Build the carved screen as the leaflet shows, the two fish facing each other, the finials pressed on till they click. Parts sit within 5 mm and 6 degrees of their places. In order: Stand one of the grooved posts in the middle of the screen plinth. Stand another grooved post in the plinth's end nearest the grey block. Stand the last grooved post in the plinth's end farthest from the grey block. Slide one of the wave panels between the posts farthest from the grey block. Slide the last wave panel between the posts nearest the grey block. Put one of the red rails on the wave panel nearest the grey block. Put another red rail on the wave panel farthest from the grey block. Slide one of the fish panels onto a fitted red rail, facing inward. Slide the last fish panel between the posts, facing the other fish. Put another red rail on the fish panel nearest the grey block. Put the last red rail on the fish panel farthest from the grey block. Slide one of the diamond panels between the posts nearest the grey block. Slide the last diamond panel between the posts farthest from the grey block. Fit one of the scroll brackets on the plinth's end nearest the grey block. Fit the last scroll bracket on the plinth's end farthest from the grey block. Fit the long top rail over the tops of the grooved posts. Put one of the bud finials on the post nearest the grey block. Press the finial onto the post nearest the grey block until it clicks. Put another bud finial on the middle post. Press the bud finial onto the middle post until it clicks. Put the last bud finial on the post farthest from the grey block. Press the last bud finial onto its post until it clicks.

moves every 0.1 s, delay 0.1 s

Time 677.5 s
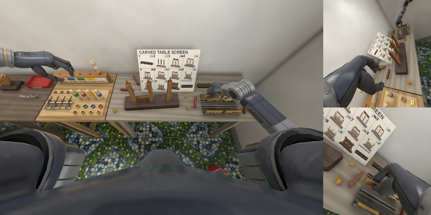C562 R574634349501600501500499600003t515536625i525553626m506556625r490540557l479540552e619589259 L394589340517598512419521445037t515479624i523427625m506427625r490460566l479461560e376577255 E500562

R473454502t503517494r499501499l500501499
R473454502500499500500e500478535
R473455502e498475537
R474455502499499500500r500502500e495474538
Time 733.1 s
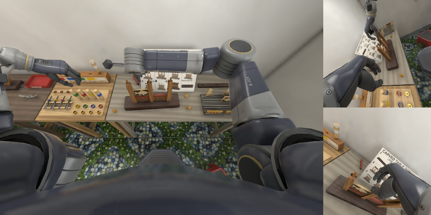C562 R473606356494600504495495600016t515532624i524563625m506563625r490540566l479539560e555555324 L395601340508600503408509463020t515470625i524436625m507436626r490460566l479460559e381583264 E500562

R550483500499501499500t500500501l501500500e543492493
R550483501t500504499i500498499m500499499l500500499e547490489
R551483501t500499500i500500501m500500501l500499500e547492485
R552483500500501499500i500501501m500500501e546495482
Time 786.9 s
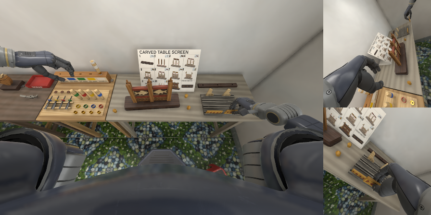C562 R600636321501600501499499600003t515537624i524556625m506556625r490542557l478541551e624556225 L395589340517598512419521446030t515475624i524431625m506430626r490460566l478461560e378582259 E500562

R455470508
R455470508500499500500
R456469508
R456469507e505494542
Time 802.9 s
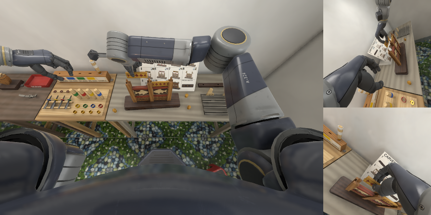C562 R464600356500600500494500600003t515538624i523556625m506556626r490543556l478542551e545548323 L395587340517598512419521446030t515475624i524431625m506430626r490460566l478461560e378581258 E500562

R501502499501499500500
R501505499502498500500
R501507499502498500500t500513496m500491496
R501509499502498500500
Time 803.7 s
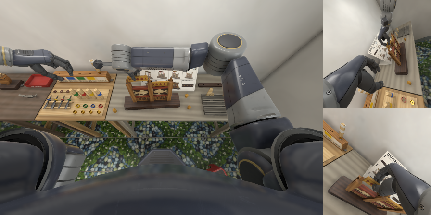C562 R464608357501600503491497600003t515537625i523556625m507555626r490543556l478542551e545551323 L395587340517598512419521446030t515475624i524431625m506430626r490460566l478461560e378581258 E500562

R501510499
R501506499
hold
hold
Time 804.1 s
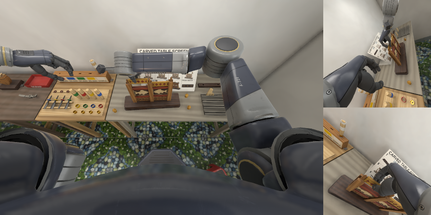C562 R464612357501600503491497600003t515537625i523556625m507555626r490543556l478542551e545554323 L395587340517598512419521446030t515475624i524431625m506430626r490460566l478461560e378581258 E500562

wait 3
R502499499
hold
R502499498
hold
hold
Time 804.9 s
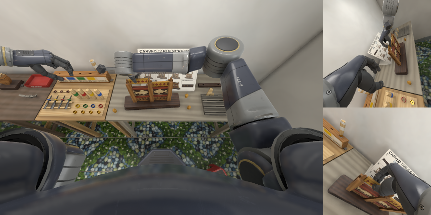C562 R464612356501600503491497600003t515537625i523556625m507555626r490543556l478542551e545554323 L395587340517598512419521446030t515475624i524431625m506430626r490460566l478461560e378581258 E500562

R501509499
R501517499
R501517499
R501512499
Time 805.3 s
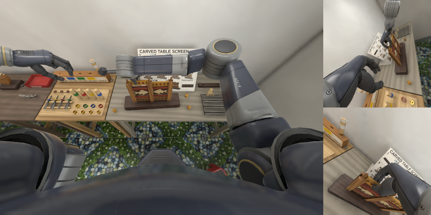C562 R464616356501600503491497600003t515537625i523556625m507555626r490543556l478542551e545556324 L395587340517598512419521446030t515475624i524431625m506430626r490460566l478461560e378581258 E500562

R501508499
R501505499
hold
hold
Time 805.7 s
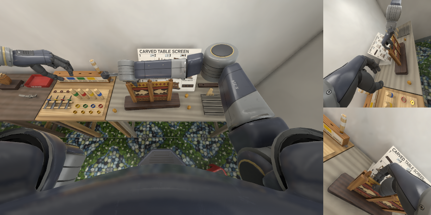C562 R464620357501600504491497600003t515537625i523556625m507555625r490543556l478542551e545558323 L395587340517598512419521446030t515475624i524431625m506430626r490460566l478461560e378581258 E500562

Rt501511497i500496499m499494497
Rt500504499i500499500m500498499
Rt500499500i500501500m500501500
Rt500498500i499502500m500502500
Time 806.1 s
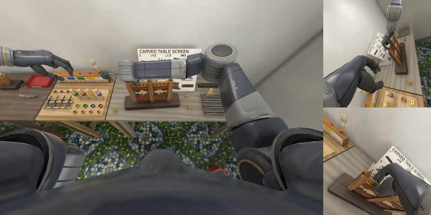C562 R464620357501600504491497600004t515537625i524557625m507556626r490543556l478542551e545558323 L395587340517598512419521446030t515475624i524431625m506430626r490460566l478461560e378581258 E500562

Rt500497500i500503500m500503500
Rt500496500i500504500m500504500
Rt500494500i500506500m500507500r500498504l500498504
Ri500504500r500499503l500499503
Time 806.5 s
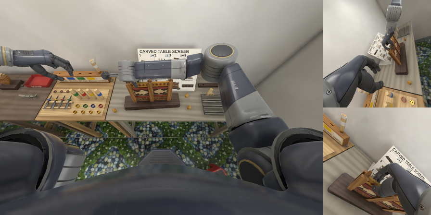C562 R464621357501600503491497600011t515534625i523560625m507559626r490543556l478542551e545559323 L395587340517598512419521446030t515475624i524431625m506430626r490460566l478461560e378581258 E500562

Rr500498506l501498505
Rr500499504l501500503
Rl500500503
Rr500500502l500500502
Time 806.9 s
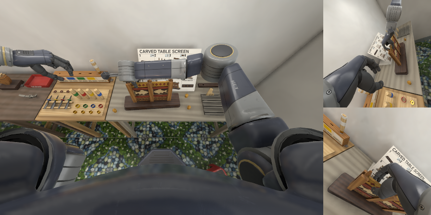C562 R464621357501600503491497600020t515529625i523564625m507565626r490540562l479540556e545559323 L395587340517598512419521446030t515475624i524431625m506430626r490460566l478461560e378581258 E500562

R502495499r500500502
R502480499r500500502l500500501e500486501
R502464499r500500502l500500501
R503459499r500500502
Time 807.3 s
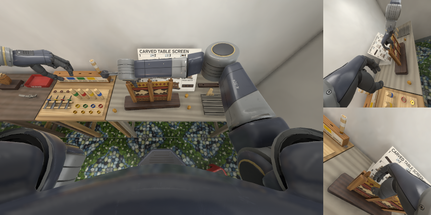C562 R464615357501600504491496600020t515529625i523564625m507565626r490540564l478540558e546553323 L395587340517598512419521446030t515475624i524431625m506430626r490460566l478461560e378581258 E500562

R507464499t500503499i501498500m499497499l501499501
R521477501500500501500t501506499i500499500e522487500
R536488503500500503500t500502500i500498500m500498500e539492500
R547495505500501504500t500505499m500498500r500500499e549498498
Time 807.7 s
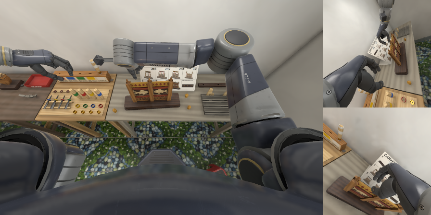C562 R468602357500600504491496599016t515532624i524563625m506563625r490540566l479539559e551548324 L395587340517598512419521446030t515475624i524431625m506430626r490460566l478461560e378581258 E500562

R551498505499501504500t500499500m500499500r499500500e550503495
R553501505499501503500r499500500e553504490
R553501505499501504500m500501500r500500501e553504485
R554501505499501504500e554507480
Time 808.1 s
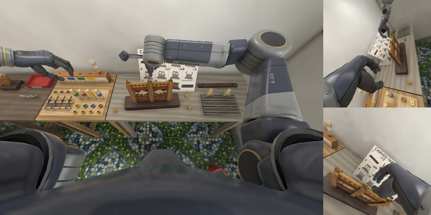C562 R489602360494600503492496600013t515533624i523562625m506561625r490540566l479539559e573549321 L395588340517598512419521446030t515475624i524431625m506430626r490460566l478461560e378581258 E500562

R554500505500501504500e551507476
R554503505500501504500e548507472
R554506505499501504500e545510469
R553509505499501504500e540512467
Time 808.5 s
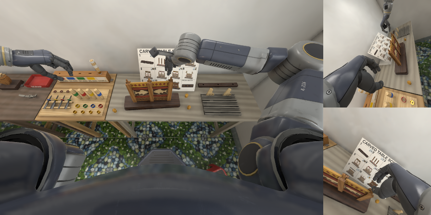C562 R515602363488599503494497600015t515532624i523561625m506562625r490540567l479539559e601552307 L395587340517598512419521446030t515475624i524431625m506430626r490460566l478461560e378580258 E500562

R552512505499501503500e534513467
R551516505499501503500e530516466
R549518505500501504500e527515465
R549522505500501504500e522517466
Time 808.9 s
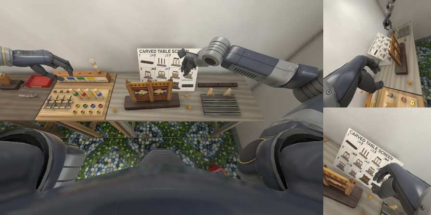C562 R537609365482598501496498600015t515532624i523561625m506562625r490540567l479539559e615559291 L395587340517598512419521446030t515475624i524431625m506430626r490460566l478461560e378581258 E500562

R548524505499501504500e517518469
R547526505500501504500e513518471
R547528504500502504500e510516474
R546528504500502504500
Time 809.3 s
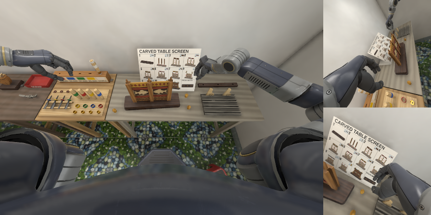C562 R557620368476597501497498600015t515532624i523561625m506562625r490540567l479539559e621566278 L395587340517598512419521446030t515475624i524431625m506430626r490460566l478461560e378581258 E500562

R546528505500501503500
R545528505500501503500
R544528504499501503500
R541528504499501503500e496521492
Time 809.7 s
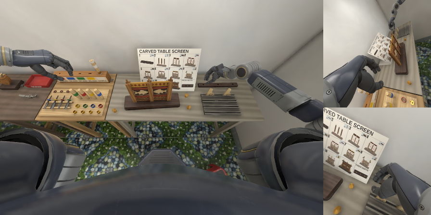C562 R575631370471596501499498600015t515532624i523561625m506562625r490540567l479539559e622573271 L395587340517598512419521446030t515475624i524431625m506430626r490460566l478461560e378581258 E500562

R537528503500500503500e494521496
R533528503500500502500e493520499
R527528502500501502500e492519502
R515522501
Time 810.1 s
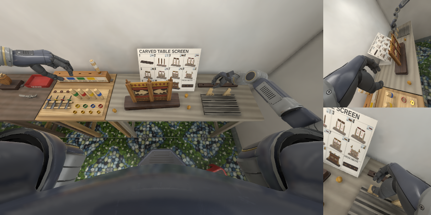C562 R592645372466594500500500600015t515532624i523561625m506562625r490540567l479539559e619584269 L395587340517598512419521446030t515475624i524431625m506430626r490460566l478461560e378581258 E500562

R505516500
R500508499
hold
hold
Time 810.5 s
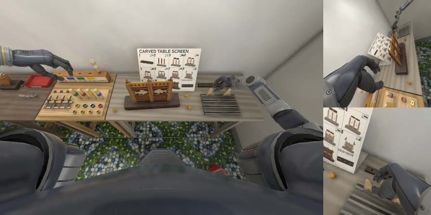C562 R595651372466594501501500600015t515532624i523561625m506562625r490540567l479539559e617587269 L395587340517598512419521446030t515475624i524431625m506430626r490460566l478461560e378581258 E500562

hold
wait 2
R499500500
hold
hold
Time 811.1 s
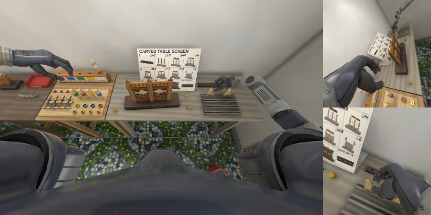C562 R595651372466594501501500600015t515532624i523561625m506562625r490540567l479539559e617587270 L395587340517598512419521446030t515475624i524431625m506430626r490460566l478461560e378581258 E500562

hold
R500508498
R500518498
R500521498
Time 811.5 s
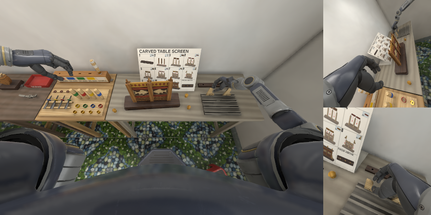C562 R595655372466594501501500600015t515532624i523561625m506562625r490540567l479539559e616589270 L395587340517598512419521446030t515475624i524431625m506430626r490460566l478461560e378581258 E500562

R500520499
R500518499
R500516499t500504500i500496500m500496500e495505505
R500512499m500495500e496503505
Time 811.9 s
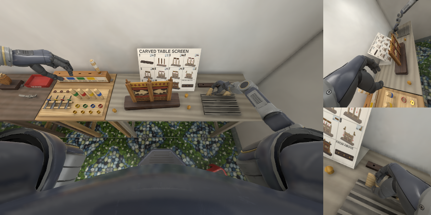C562 R594662372466594501501500600014t515532624i524561625m506562625r490540567l479539559e614593270 L395587340517598512419521446030t515475624i524431625m506430626r490460566l478461560e378581258 E500562

R500508499t500504500i500495500m500495500
R500504499t500504500i500495500m500495500
Rt499500500i500495500m500495500
Rt500503499i500499499m500499499r500500499
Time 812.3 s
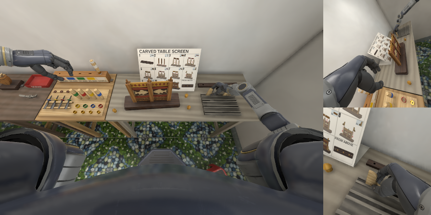C562 R595666372466594501501499600005t515536625i524556626m506556626r490540567l479539559e612595271 L395587340517598512419521446030t515475624i524431625m506430626r490460566l478461560e378581258 E500562

R500500498t501511496i499497498m500497498r500500497l500501498
Rt502518493i498495497m499495496l501500497
Ri498493497m499493496r500500497l501500497
R500497499i498492497r500500497l501500498
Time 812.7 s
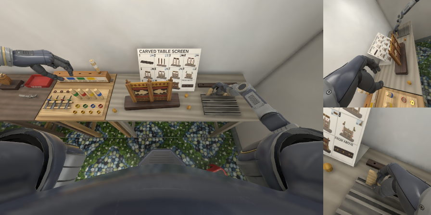C562 R595666372466594501501500600003t515538623i523556625m506556625r490540563l479539557e612595271 L395587340517598512419521446030t515475624i524431625m506430626r490460566l478461560e378581258 E500562

R498489498t501514495i499491497r500500497l500500498
R494480497m500492497r500500497l500500498
R482480495500499500500r500500497l500501498
R467484492e508489498
